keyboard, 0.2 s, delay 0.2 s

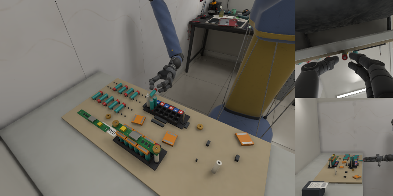R 23 501 632, -51 4 -86, 82 -27 -50, 27, tips 0 -26 177, 15 24 178, -15 24 178. Base. Camera 529, -3 67 74, 100 5 0

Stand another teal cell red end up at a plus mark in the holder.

> a1 s1 x1
